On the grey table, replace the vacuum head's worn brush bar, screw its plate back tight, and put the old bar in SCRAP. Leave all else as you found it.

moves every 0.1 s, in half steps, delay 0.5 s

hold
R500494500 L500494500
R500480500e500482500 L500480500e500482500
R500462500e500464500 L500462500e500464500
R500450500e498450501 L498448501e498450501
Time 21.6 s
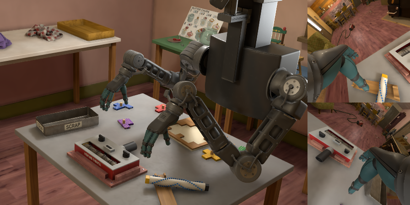C523 R469696691500600500426500432096t515488623i521606624m504606625r487607622e549691755 L514688583500600499574500567096t515512623i521394624m504394625r487393622e595702583

R500448500e496452500 L500448500e496450500
R500448500e496454500 L500448500e497452499
R500458500e502456499 L500458500e503456501
R500476500e509464499 L500476500e507468500
hold
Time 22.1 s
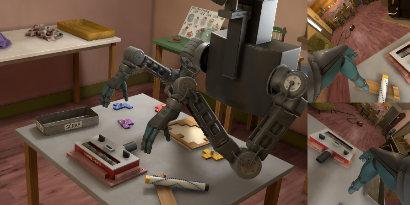C523 R469689691499600500426500432096t515488623i521606624m504606625r487607622e549685755 L514681583500600499574500567096t515512623i521394624m504394625r487393622e595696583

hold
hold
hold
hold
B498500499
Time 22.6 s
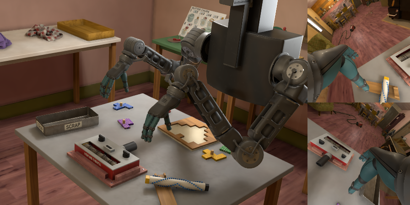C523 R469681691500600500427500432096t515488623i521606624m504606625r487607622e550676755 L514673583500600499574500567096t515512623i521394624m504394625r487393622e595686583

B489500490
B474500475
B458500459
B449499451
B449497451
B458496459
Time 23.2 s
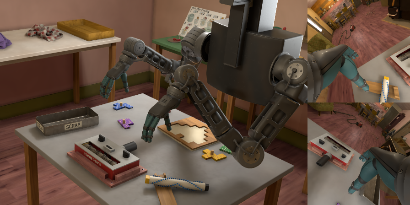C523 R470681691499600500426500432096t515488623i521606624m504606625r487607622e551676756 L514673584500600499574500567096t515512623i521394624m504394625r487393622e596687584

B474496474
hold
hold
hold
hold
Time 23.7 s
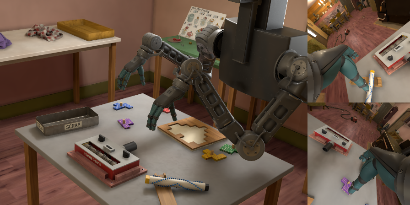C523 R492681725500600500417500444096t515488623i521606624m504606625r487607622e583676778 L520673612501600499583500556096t515512623i521394624m504394625r487393622e601687601

hold
hold
hold
hold
hold
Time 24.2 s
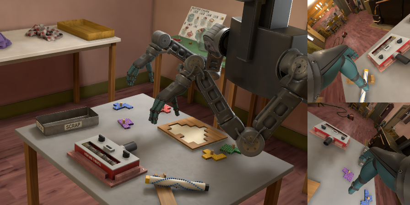C523 R496681731499600500416500446096t515488623i521606624m504606625r487607622e586676780 L521673617500600499584500554096t515512623i521394624m504394625r487393622e601687603

Rr500499500
Ri501500500m501500500r500482501
Ri502500500r501452490
Ri502500500m502500500r502438461
Rr502457449
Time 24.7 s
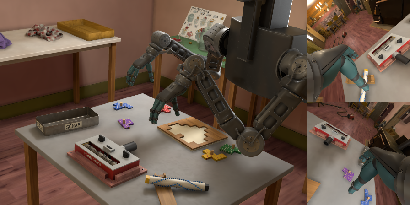C523 R496681731500600500416500446096t515488623i521606624m504606625r487607622e586676780 L521673617500600499584500554096t515512623i521394624m504394625r487393622e601687603

Rr502483462
Rr501498481
Rr500500492
R499500498
R497502488r500500498
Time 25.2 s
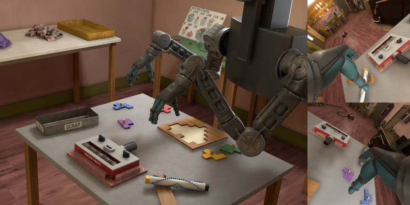C523 R496681731500600500416500446096t515488623i523606624m506606625r489542586e586676780 L521673617500600499584500554096t515512623i521394624m504394625r487393622e601687603

R493502472498498501500
R483504447498494504500
R477506425498492504500
R472508410498490504500
R470506402496490505500
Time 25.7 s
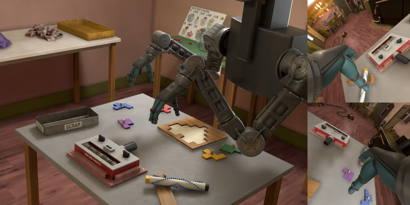C523 R496681730500600500416500446096t515488623i523606624m506606625r490540566e586676780 L521673617500600499584500554096t515512623i521394624m504394625r487393622e601687603

R469508397496490505500
R469508397496490505500
R469508397496488505500
R469508397495488503500
R469508397495490503500
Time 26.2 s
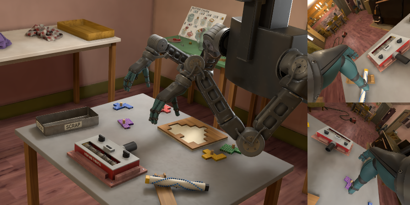C523 R491683712497600498420496441096t515488623i523606624m506606625r490540566e572676781 L521673617500600499584500554096t515512623i521394624m504394625r487393622e601687603

R469508397496490505500
R471508396496488505500
R471510396496488505500
R472508402496490505500
R475508410496492505500
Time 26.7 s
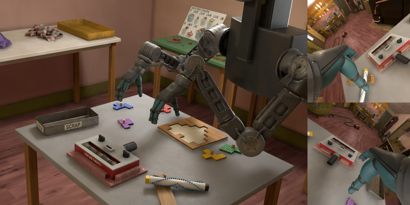C523 R483685686494600495425492434096t515488623i523606624m506606625r490540566e549674775 L521673617500600499584500554096t515512623i521394624m504394625r487393622e601687603

R481506432495492503500
R487504454
R494502478498498501500
hold
R499500498
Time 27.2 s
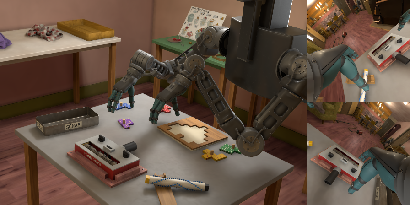C523 R476687661491599492432488428096t515488623i523606624m506606625r490540566e534678758 L521673617500600499584500554096t515512623i521394624m504394625r487393622e601687603

hold
hold
hold
R489512497 L506500487e503498477
R474526495 L513500471e509496457
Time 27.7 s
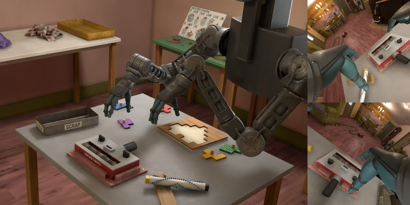C523 R474687655491599490433486427096t515488623i523606624m506606625r490540566e532679752 L521673617500600499584500554096t515512623i521394624m504394625r487393622e601687603

R450546486 L523500445e522496438
R433560482 L532500428e535494421
R423568480 L537500413e545484396
R426568481 L540498407e554476387
R441554484 L538498408e558480410
R462536490 L535500419e554492442
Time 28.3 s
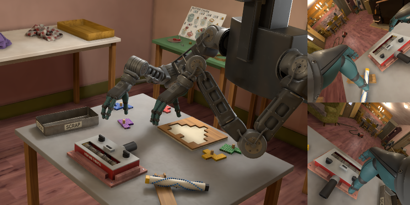C523 R469692654491599490434486427096t515488623i523606624m506606625r490540566e531679750 L524673612500600499584500554096t515512623i521394624m504394625r487393622e604686596

R482516497 L527502440
R493506500 L519502461
L508500479
hold
hold
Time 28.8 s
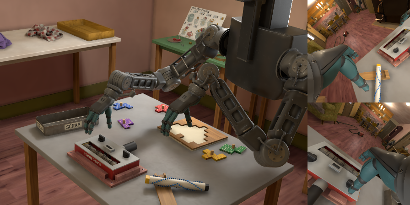C523 R454706649491599490434487426096t515488623i523606624m506606625r490540566e528680742 L533673590500600499584500554096t515512623i521394624m504394625r487393622e617682574

hold
R495510496
R491520493
R490526492
R492526495
R496524498
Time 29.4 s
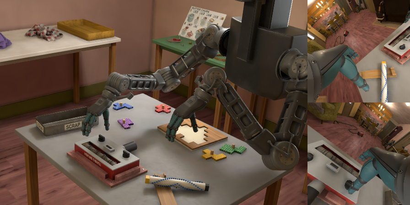C523 R453707649491599490433486427096t515488623i523606624m506606625r490540566e528681741 L536673585500600500584500554096t515512623i521394624m504394625r487393622e621683572

R498522501
R493514504
R488506507
R481500507
R480500505
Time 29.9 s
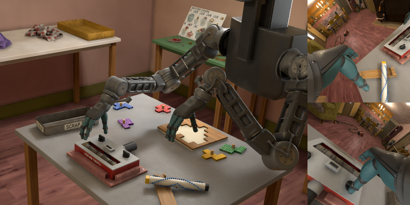C523 R451712648491599490433486427096t515488623i523606624m506606625r490540566e528681739 L536673585500600499584500554096t515512623i521394624m504394625r487393622e621683572

R478500499
R478498494
R480498491
R484498489t498504501
Rt497505502
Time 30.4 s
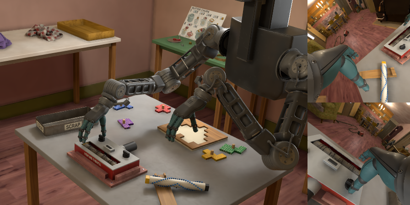C523 R448715649491599490433486427096t515488623i523606624m506606625r490540566e528681739 L536673585500600499584500554096t515512623i521394624m504394625r487393622e621683572

Rt497507502
Rt499508503
Rt499507502
Rt499507502
Rt499507502
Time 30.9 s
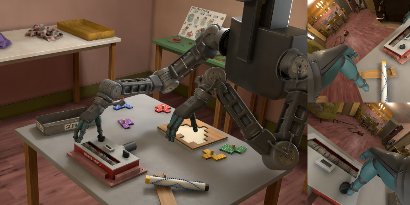C523 R445715647491599490433487427096t516483621i523606624m506606625r490540566e526680735 L536673585500600499584500554096t515512623i521394624m504394625r487393622e621683572

R496498493
R492498486t500506502
R493498476t501506502
R498498469t502505502
R513500467
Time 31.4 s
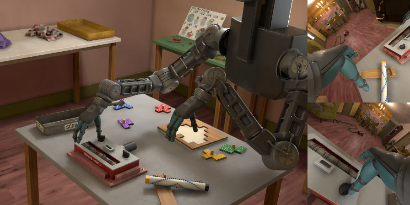C523 R444715647491599490433487427096t514487623i523606624m506606625r490540566e526680735 L536673585500600500584500554096t515512623i521394624m504394625r487393622e621683572

R526500469t503503501
R536500483t504501501
R541500499t504499500
R536500518t502496499
R525502534t500495498
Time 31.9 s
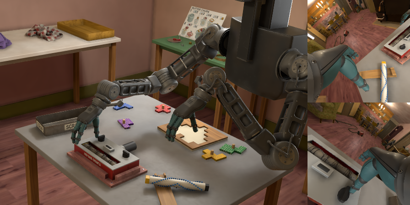C523 R443714643491599490434487427096t513490624i523606624m506606625r490540566e524680731 L536673585500600499584500554096t515512623i521394624m504394625r487393622e621683572

R508500542t499495499
R494500541
R477498532
R466500520
R460498503
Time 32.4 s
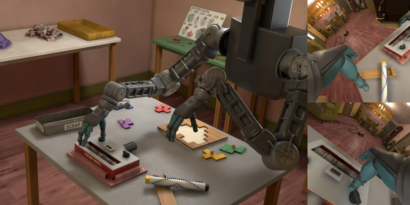C523 R452714642491599490433486427096t516491624i523606624m506606625r490540566e528682736 L536673585500600500584500554096t515512623i521394624m504394625r487393622e621683572

R460500487t497501500
R469498472
R482498462t496504501
R501498458
R519500461t500505502
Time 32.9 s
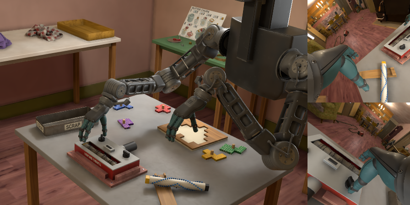C523 R448714650491599490433486427096t518487623i523606624m506606625r490540566e527681739 L536673585500600500584500554096t515512623i521394624m504394625r487393622e621683572

R532500472
R541500487t504505502
R543502505t506502501
R538502521t507499500
R523502535500502500500t505496499
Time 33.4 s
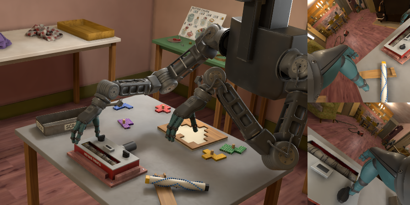C523 R443714643491599490433487427096t511486622i523606624m506606625r490540566e524680731 L536673585500600499584500554096t515512623i521394624m504394625r487393622e621683572

R506502541t503493498
R489502539t501492497
R470498532t498493497
R461498516t497495498
R456498500t495498499
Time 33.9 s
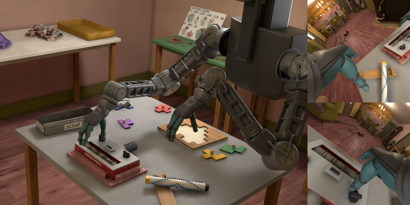C523 R452714643491599490434486427096t516495625i523606624m506606625r490540566e529682736 L536673585500600499584500554096t515512623i521394624m504394625r487393622e621683572

R462498483t493502500
R470498469t493507502
R487496459t493508502
R503496454t494508502
R523498461t501506502
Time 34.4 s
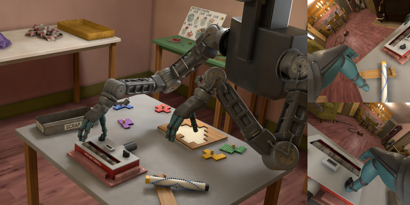C523 R448714649491599490433486427096t523486622i523606624m506606625r490540566e527680738 L536673585500600499584500554096t515512623i521394624m504394625r487393622e621683572

R536498474
R541500494t509501501
R539500511
R529502529t501498499
R516500539t503497499
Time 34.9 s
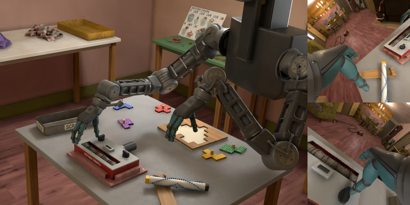C523 R444714642491599490433486427096t510489622i523606624m506606625r490540566e525680731 L536673585500600499584500554096t515512623i521394624m504394625r487393622e621683572

R497500541t499497499
R480500537t498496499
R466500525t497497499
R458500511t498497499
R456498493t496499500
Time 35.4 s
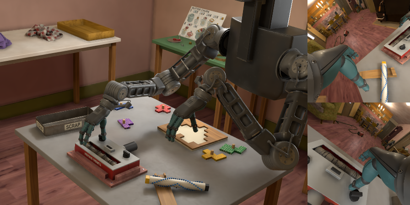C523 R452714643490599490433486427096t518495624i523606624m506606625r490540566e529682737 L536673585500600499584500554096t515512623i521394624m504394625r487393622e621683572

R461496477t496502501
R474496464t495506502
R491496457t498509503
R511496456t499510503
R529498462t504508503
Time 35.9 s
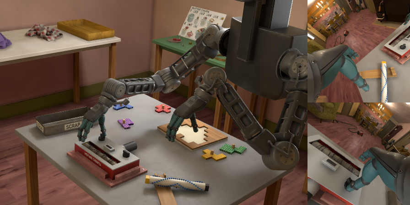C523 R447714649491599490433487427096t523486621i523606624m506606625r490540566e526680738 L536673585500600499584500554096t515512623i521394624m504394625r487393622e621683572

R540500481
R544502500t505500500
R535500519
R522500533t499496499
R505498539t496496500
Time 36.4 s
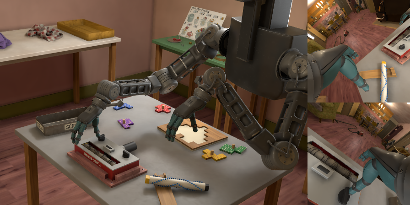C523 R445714642491599490433486427096t513490622i523606624m506606625r490540566e525680731 L536673585500600499584500554096t515512623i521394624m504394625r487393622e621683572

R491500540t491494499
R477500532t493494498
R468500521t495496498
R467498510t497500500
R472496500t497504502
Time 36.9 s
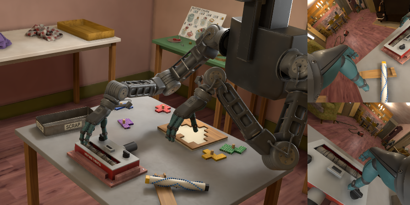C523 R453714644490599490433486427096t521493623i523606624m506606625r490540566e529682738 L536673585500600499584500554096t515512623i521394624m504394625r487393622e621683572

R484494496t498505502
R494490494t502504502
R501484497t501502501
R502476499
R500480500
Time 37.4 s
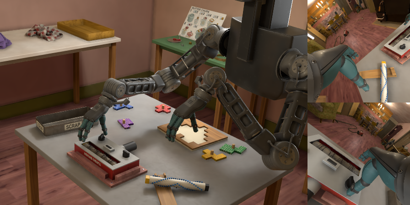C523 R448714650491599490433486427096t517483620i523606624m506606625r490540566e527680739 L536673585500600500584500554096t515512623i521394624m504394625r487393622e621683572

Rt499500500
R500498500
Rt499500500
Rt499500500
R503500498
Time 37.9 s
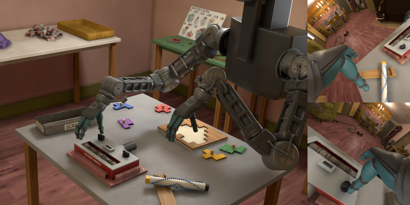C523 R447710649490599490433486427096t517487623i523606624m506606625r490540566e526679738 L536673585500600499584500554096t515512623i521394624m504394625r487393622e621683572

R512500488
R524502474
R543502456
R559500442
R569500431
R570500430
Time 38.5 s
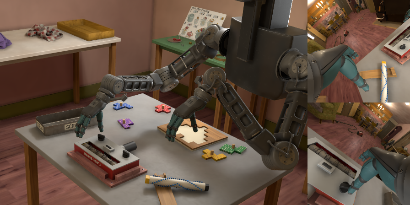C523 R447709649490599490433486427096t515487623i523606624m506606625r490540566e526680738 L536673585500600499584500554096t515512623i521394624m504394625r487393622e621683572

R572502429
R572500429
R569500431
R561502438
R545508455
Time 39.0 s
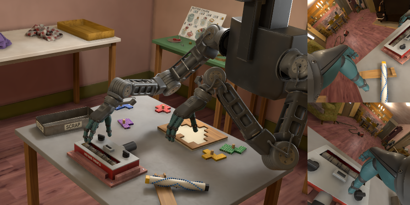C523 R460710636490599490433486427096t515487623i523606624m506606625r490540566e530684732 L536673585500600499584500554096t515512623i521394624m504394625r487393622e621683572

R528518472
R512524488
R503524498
R493516504
R486506508
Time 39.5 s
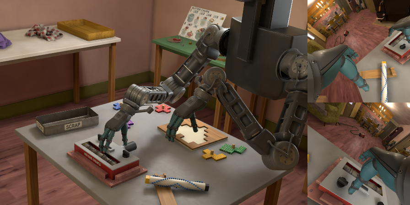C523 R477710620490599490433486427096t515487623i523606624m506606625r490540566e534688722 L536673585500600499584500554096t515512623i521394624m504394625r487393622e621683572

R479500508
R479498503
R478500499
R478500494
R480500491t498502501
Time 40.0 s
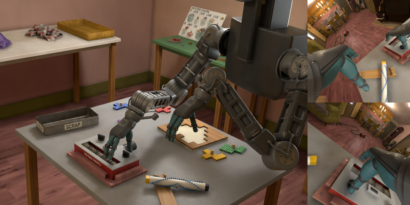C523 R478715618491599490433486427096t515487623i523606624m506606625r490540566e536689722 L536673585500600499584500554096t515512623i521394624m504394625r487393622e621683572

R484498489t497504502
Rt497506502
Rt497508502
Rt498508502
hold
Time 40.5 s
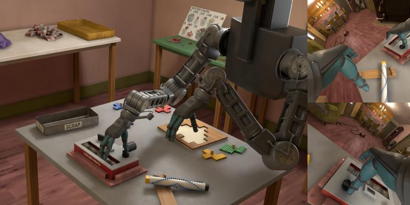C523 R474715618491599490433486427096t517484621i523606624m506606625r490540566e534688720 L536673585500600499584500554096t515512623i521394624m504394625r487393622e621683572

Rt499507502
hold
R496498493t500506502
R491498485
R492498475t501505502
